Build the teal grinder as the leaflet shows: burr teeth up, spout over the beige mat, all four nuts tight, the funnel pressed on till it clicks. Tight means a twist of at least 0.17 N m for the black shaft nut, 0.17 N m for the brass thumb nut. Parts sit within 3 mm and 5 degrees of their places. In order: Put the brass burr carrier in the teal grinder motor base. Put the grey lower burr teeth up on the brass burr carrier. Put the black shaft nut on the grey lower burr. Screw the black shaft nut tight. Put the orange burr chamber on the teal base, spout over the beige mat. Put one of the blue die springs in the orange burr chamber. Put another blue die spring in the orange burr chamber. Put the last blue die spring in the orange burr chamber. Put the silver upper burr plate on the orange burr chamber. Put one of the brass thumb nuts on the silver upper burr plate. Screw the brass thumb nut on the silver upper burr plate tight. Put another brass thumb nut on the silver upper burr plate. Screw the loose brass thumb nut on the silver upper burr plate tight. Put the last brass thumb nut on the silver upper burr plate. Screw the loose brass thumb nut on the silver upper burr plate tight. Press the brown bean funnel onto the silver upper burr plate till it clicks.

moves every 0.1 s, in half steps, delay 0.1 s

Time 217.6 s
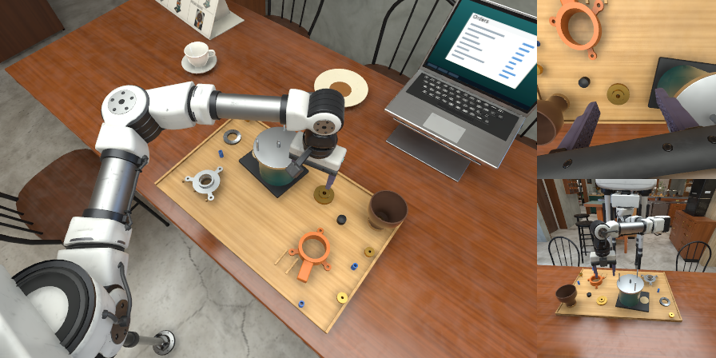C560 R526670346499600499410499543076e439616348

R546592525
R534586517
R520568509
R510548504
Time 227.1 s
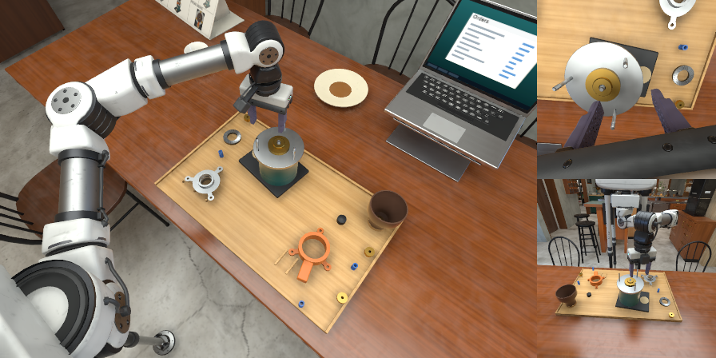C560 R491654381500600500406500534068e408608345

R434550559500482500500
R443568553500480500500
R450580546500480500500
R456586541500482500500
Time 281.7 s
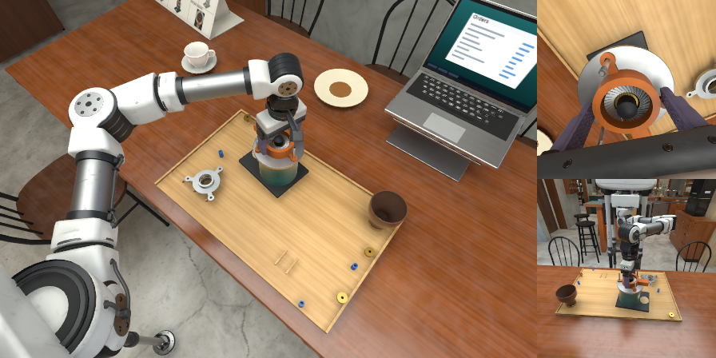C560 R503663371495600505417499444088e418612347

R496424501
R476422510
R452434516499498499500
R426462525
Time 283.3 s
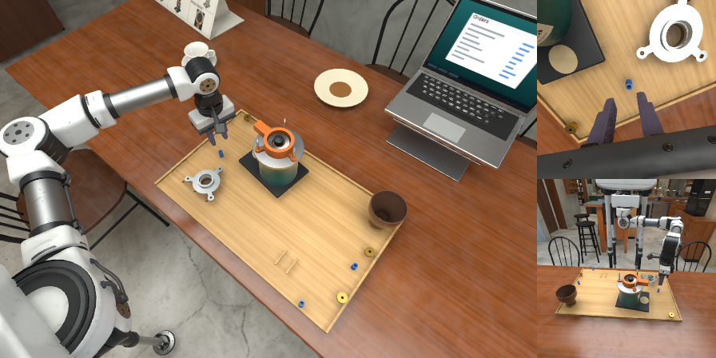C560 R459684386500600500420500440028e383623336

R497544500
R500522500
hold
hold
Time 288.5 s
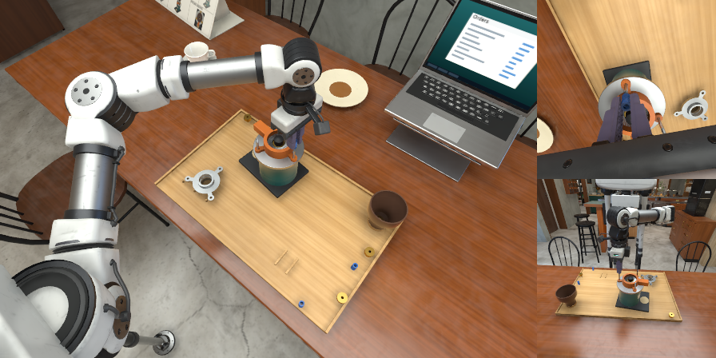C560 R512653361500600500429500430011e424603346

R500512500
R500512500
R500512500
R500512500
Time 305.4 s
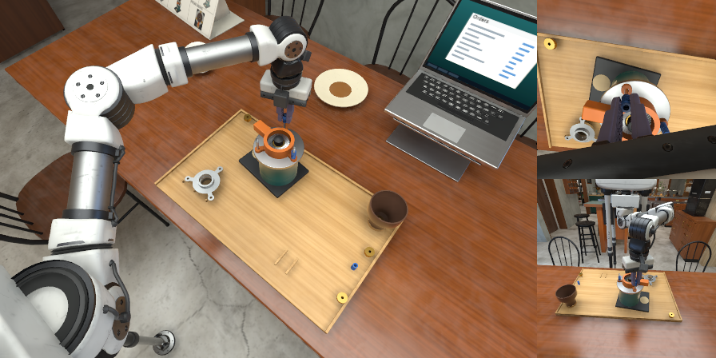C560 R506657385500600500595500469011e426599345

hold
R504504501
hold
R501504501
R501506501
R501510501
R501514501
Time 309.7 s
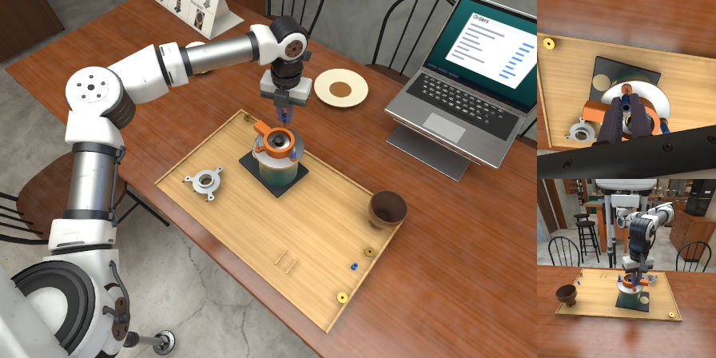C560 R506657385500600499595500469011e426599345

R503506503
R501506501
R500504500
R499506499
hold
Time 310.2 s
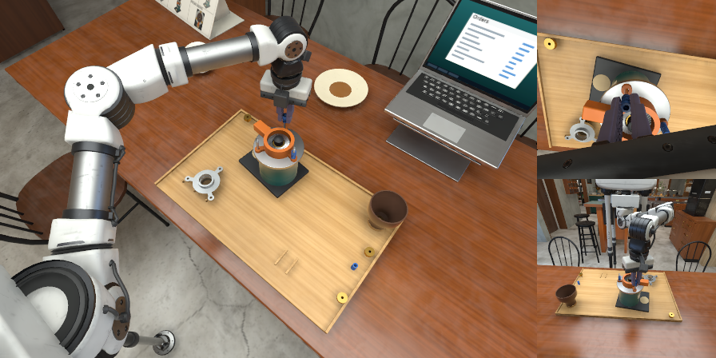C560 R506657385500600500595500469011e425599345

R499504496
hold
R499504499
R499502501
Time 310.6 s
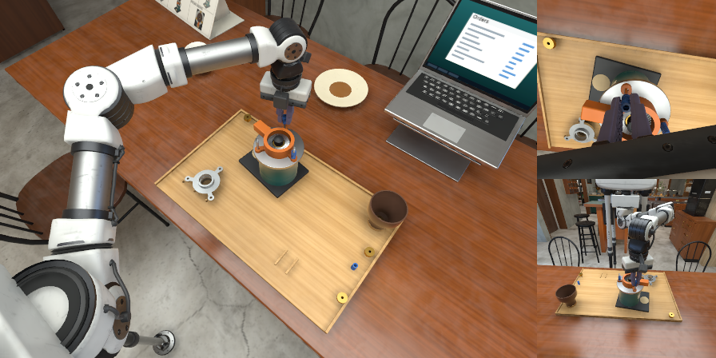C560 R506658384500600500595500469011e425599345

R500502503
R501504501
R500506500501500499500
R500506500
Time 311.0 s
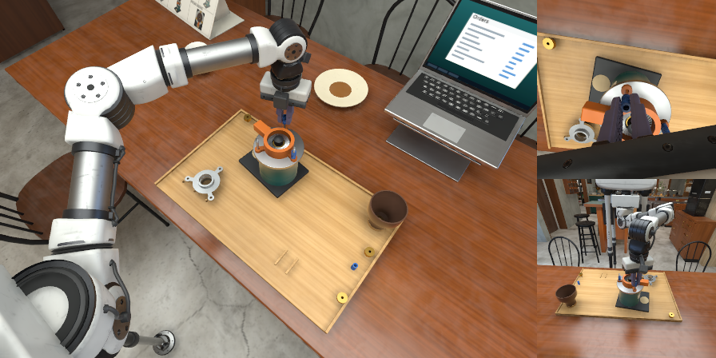C560 R506658384501600500595500469011e425599345

R500506500
R500506500
R500506500
R500506500501500499500
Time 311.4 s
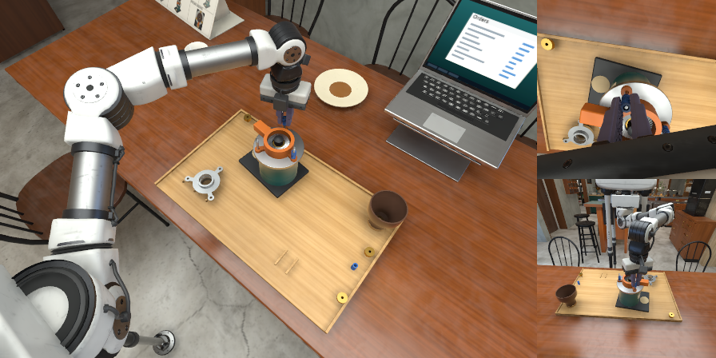C560 R506660384501600501595499469011e425600345

R500506500
R500506500
R500506500
R500506500
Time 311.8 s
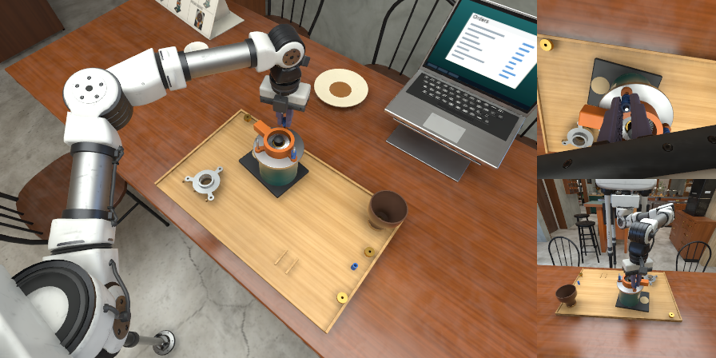C560 R506661384501600501595499469011e424600345

R500506500501500499500
R500506500
R500506500
R501506501
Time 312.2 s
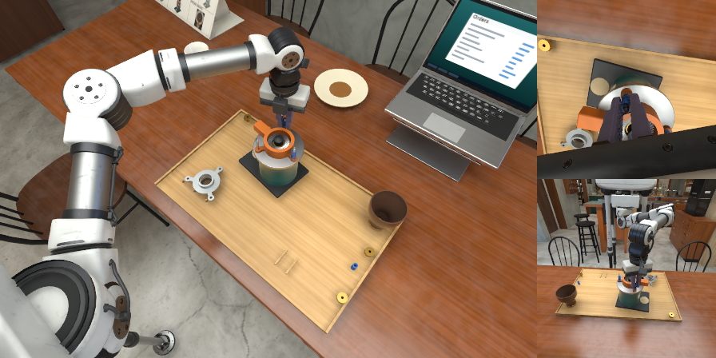C560 R506662384502600502595499469011e424601345

R501506501
R500506500503500500500
R500506500
R500504500
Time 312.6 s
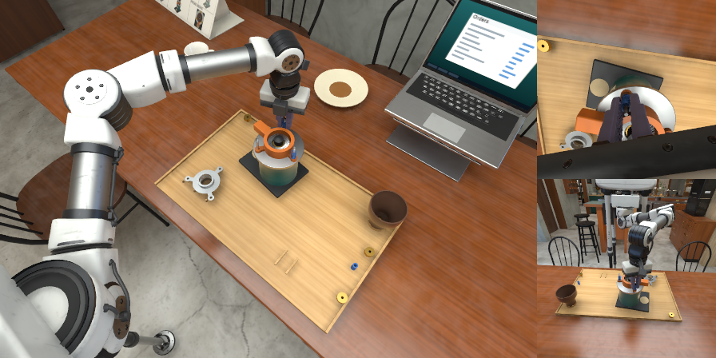C560 R506663384502600503595499469011e423601345

R500504500
R500506500
R500506500
R500506500501500499500
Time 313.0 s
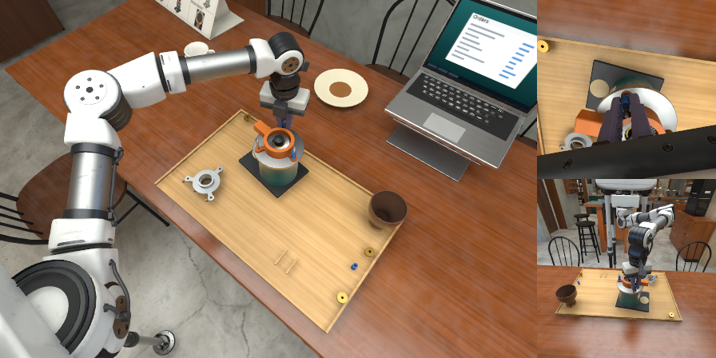C560 R506664384502600503595499469011e423601345

R500508500
hold
hold
R501508501
hold
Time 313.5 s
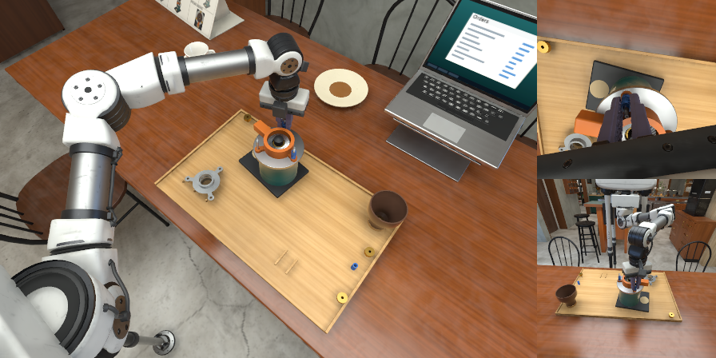C560 R506664384503600504595499469011e423601345

R501506501501500499500
hold
R501502501499500501500
R501502501499500501500
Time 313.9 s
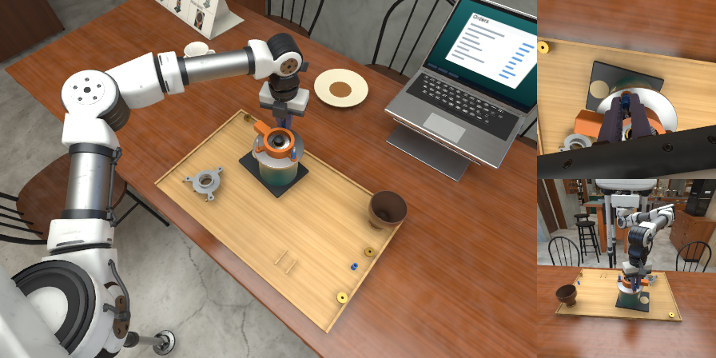C560 R506664384503600504595499469011e423601345

hold
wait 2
R500502500500500500500
R500500500496500501500
R500500500493500504500
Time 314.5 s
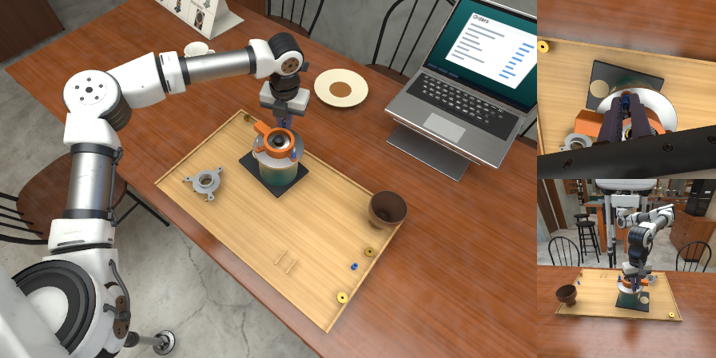C560 R506664384502600503595499469011e423601346

hold
hold
hold
R500500500500500500515
R500500500500500500509
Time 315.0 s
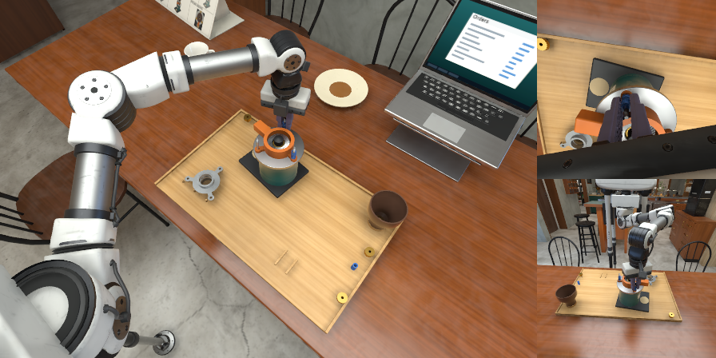C560 R506664384500600500595500469011e425602346

hold
hold
hold
hold
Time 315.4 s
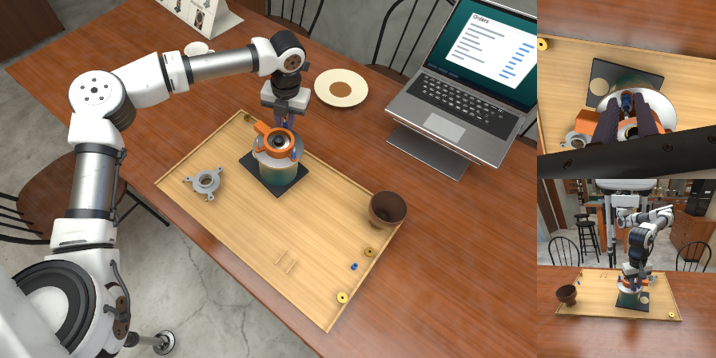C560 R506664384500600500595500469020e425602346

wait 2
R500482500
R500460500
R504434493
R512422480500496500500
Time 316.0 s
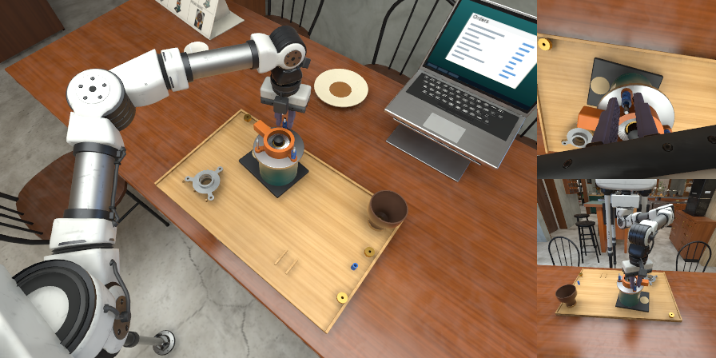C560 R506659384500600500595500469020e425598345

R526434449499486501500e511474492
R539456420499478501500e514490497
R549478404500474500500e520492497
R551492400500474500508e523494497
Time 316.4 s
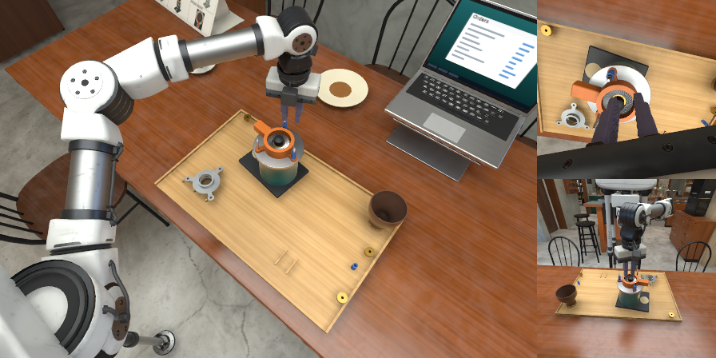C560 R513647372500600500598500480020e428594343

R551510400500474500500e528500500
R548526403499472501500e533506502
R546542407499472501500e537528509
R546550410500472500500e542534509
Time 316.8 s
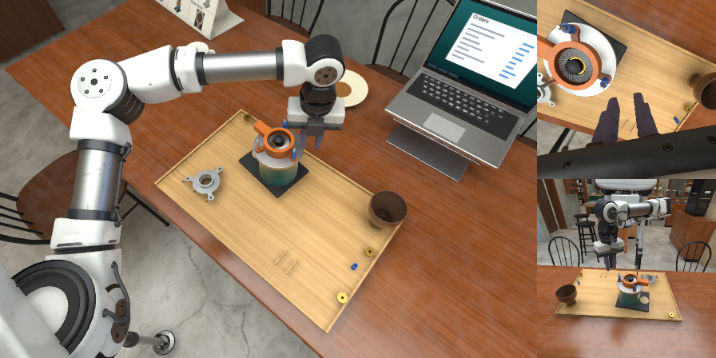C560 R523649352500600501600500500028e435596344

R546558413499472499500
R543560416499472499500
R542562414500474500500
R542562414500474500500
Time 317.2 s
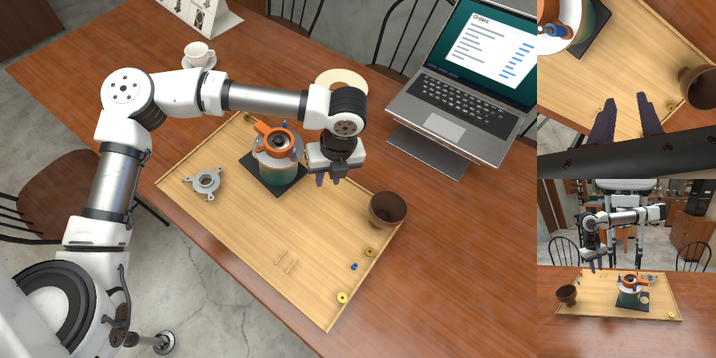C560 R533662334500600500598500519028e445600344

R543564416500474500500
R542562417500472500500
R542562417500472500500
R542562417499472499500
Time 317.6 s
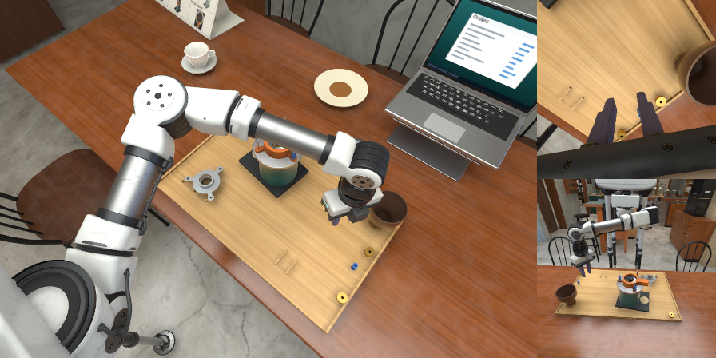C560 R542675316500600501592500538028e459604342

R539562423499474499500
R533560434500476500500e560518478
R523550455500484500500e544514482
R513536473
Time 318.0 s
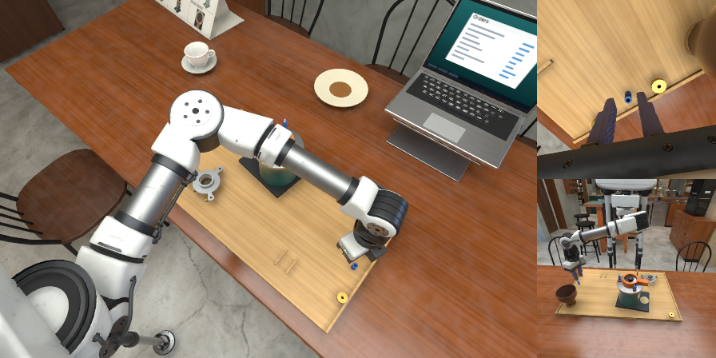C560 R550688301500600500584500554028e471608337

R504520490
hold
hold
hold
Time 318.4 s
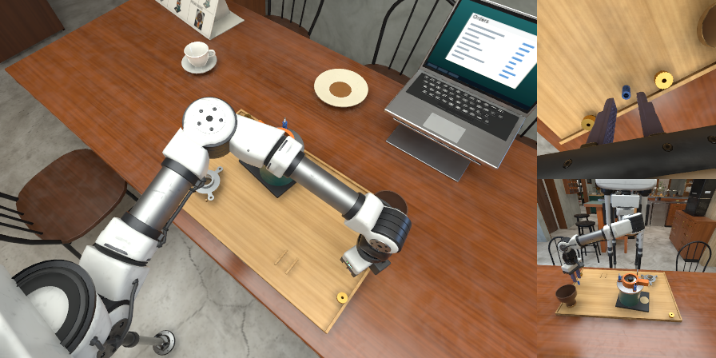C560 R551691299500600500584500555028e472609337

R500514503
R500528503
R499534501
R499530501
R500518500
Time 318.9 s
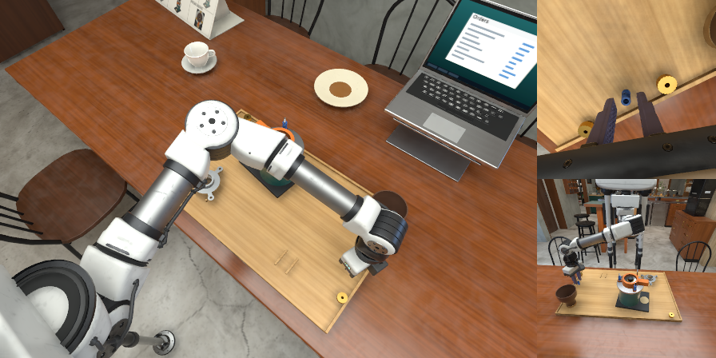C560 R550697300500600500584500555028e473612337

hold
R500502500
R500500500500498500471
hold
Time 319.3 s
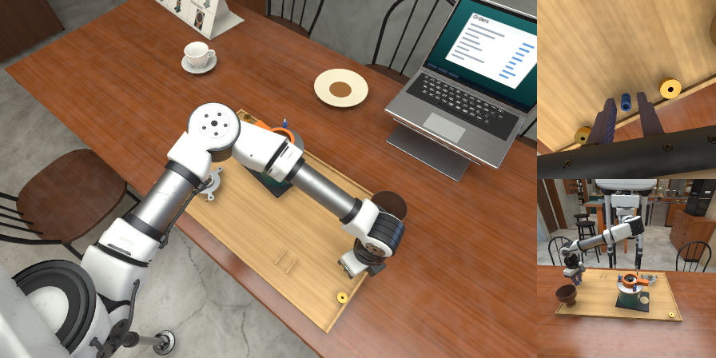C560 R550698300500600500584500555028e473613337

R500500500500500500500
hold
hold
hold
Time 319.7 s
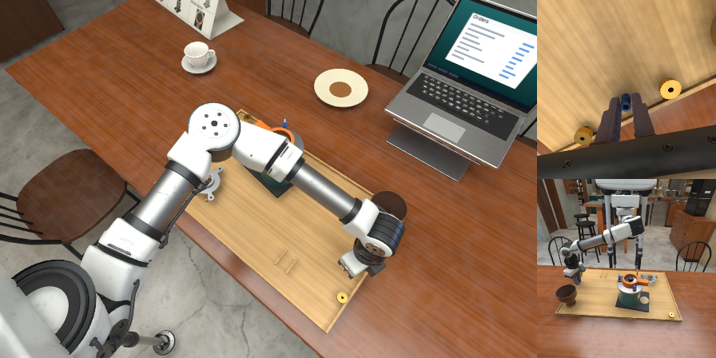C560 R550698300500600500583500555012e473612337

hold
hold
R499482501
R493464507500504500500
R476454527500520500500
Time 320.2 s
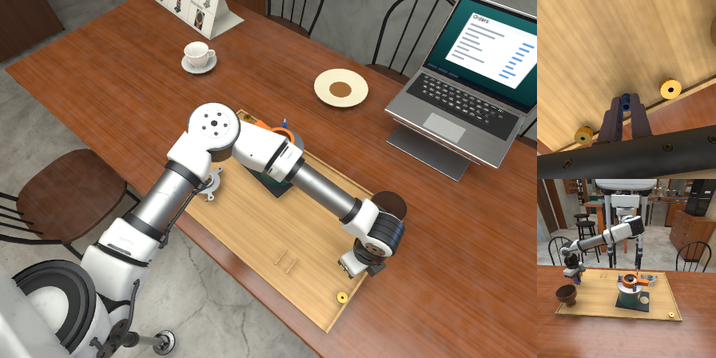C560 R550696300500600500583500555011e472611337

R458454549500538500500
R444452563500550500500
R438450571500556500500
R436450574500558500500
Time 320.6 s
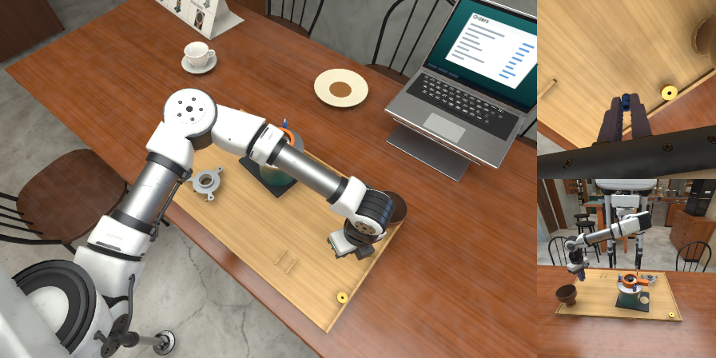C560 R541686310501600500596499530011e457605343

R436452574499558501500
R434452573500558500500
R434452573500558500500
R436452574500558500500
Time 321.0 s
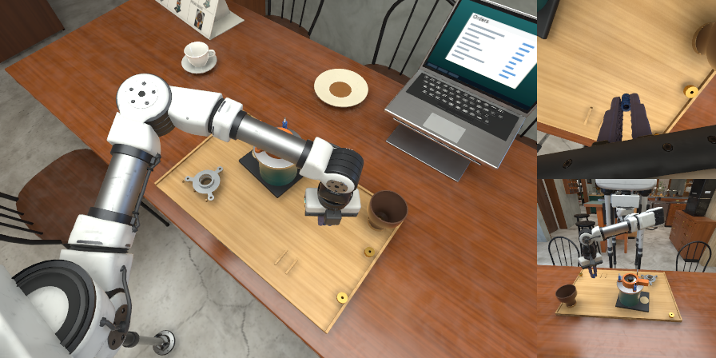C560 R527676325501600500599499488011e438602346

R436452574501558501500
R436452574501558501500
R434450573500558500500
R436450574500558500500
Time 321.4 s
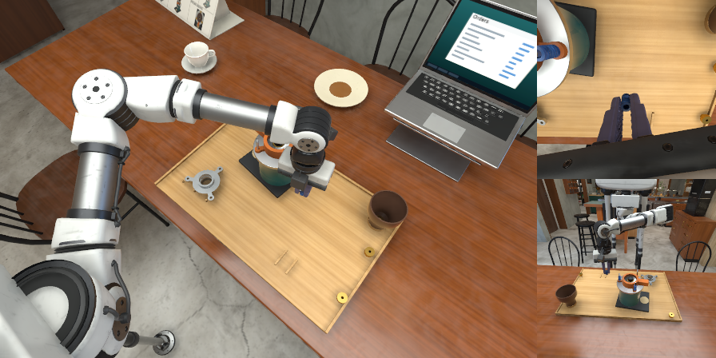C560 R514665341501600500586500449011e421601345

R436452574500560500500
R436454574500562500500
R436454571500564500500
R441460566501562501500
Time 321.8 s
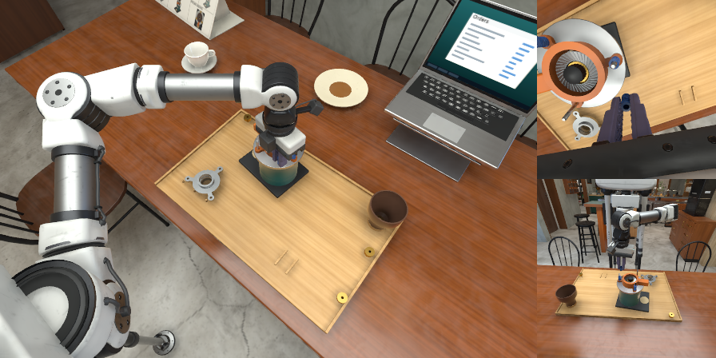C560 R500655356501600500556499417011e409601343

R448470559501556501500
R461488543501538501500
R474502528500518500500
R489506514500506500500
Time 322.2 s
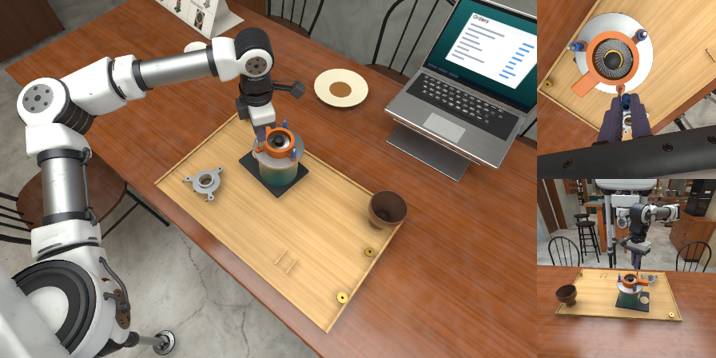C560 R490650367500600500526500403011e403603342

hold
hold
hold
R500502500
R500506500
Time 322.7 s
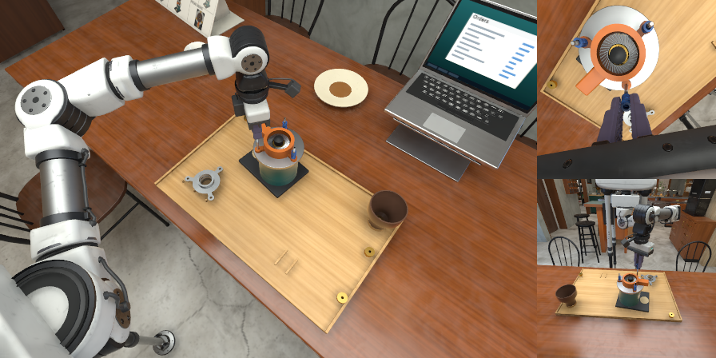C560 R489651368500600500525500403011e403603342

R500510500
R500510500
R500510500
R500510500
